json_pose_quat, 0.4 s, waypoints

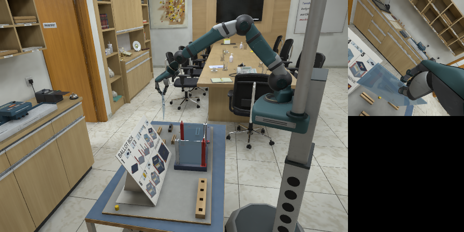R 655 234 374, 3 -4 -100, 91 41 1, 0, tips 15 37 124, 26 48 123, 4 52 125. Base. Camera -136 1274 807, 52 -75 -41, -83 -55 -4
{"arm": {"position": [0.655, 0.234, 0.374], "rotation": [0.024, 0.544, 0.839, -0.009], "gripper": 0.000, "thumb": [0.015, 0.037, 0.124], "index": [0.026, 0.048, 0.123], "middle": [0.004, 0.052, 0.125]}, "base": [0.000, 0.000, 0.000]}

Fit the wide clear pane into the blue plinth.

{"arm": {"position": [0.497, 0.250, 0.366], "rotation": [-0.017, 0.537, 0.843, 0.007], "thumb": [0.020, 0.062, 0.113], "index": [0.019, 0.035, 0.116], "middle": [0.005, 0.042, 0.119]}}
